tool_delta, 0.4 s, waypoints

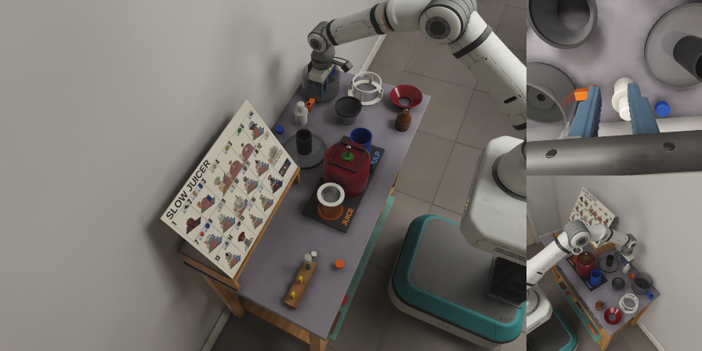R 86 991 956, 0 100 0, -48 0 -88, 26. Camera 1177, -10 84 53, 99 12 0

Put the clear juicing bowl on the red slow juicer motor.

R422412562500499500500
